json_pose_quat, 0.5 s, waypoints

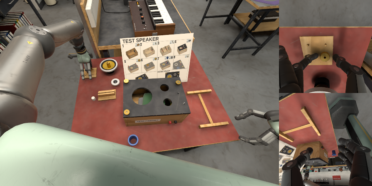R 363 -370 964, -6 57 -82, -99 -11 0, 70, tips 0 -45 145, 23 44 147, 0 43 147, -23 43 147. L 634 500 829, -1 1 -100, 96 28 -1, 38, tips 0 29 145, 23 -103 129, 0 -27 146, -23 -101 131. Base. Camera 122 15 1472, 52 12 -85, 23 -97 0
{"right": {"position": [0.363, -0.370, 0.964], "rotation": [0.201, -0.712, 0.635, 0.222], "gripper": 0.070, "thumb": [0.000, -0.045, 0.145], "index": [0.023, 0.044, 0.147], "middle": [0.000, 0.043, 0.147], "ring": [-0.023, 0.043, 0.147]}, "left": {"position": [0.634, 0.500, 0.829], "rotation": [0.007, -0.601, -0.799, -0.001], "gripper": 0.038, "thumb": [0.000, 0.029, 0.145], "index": [0.023, -0.103, 0.129], "middle": [0.000, -0.027, 0.146], "ring": [-0.023, -0.101, 0.131]}, "base": [0.000, 0.000, 0.000]}

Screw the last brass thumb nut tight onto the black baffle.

{"right": {"rotation": [0.202, -0.712, 0.635, 0.222], "gripper": 0.071, "index": [0.023, 0.043, 0.147], "ring": [-0.023, 0.044, 0.147]}, "left": {"position": [0.634, 0.500, 0.828], "rotation": [0.006, -0.601, -0.799, -0.001], "gripper": 0.020, "thumb": [0.000, 0.020, 0.145], "index": [0.023, -0.102, 0.129], "middle": [0.000, -0.019, 0.146], "ring": [-0.023, -0.103, 0.128]}}
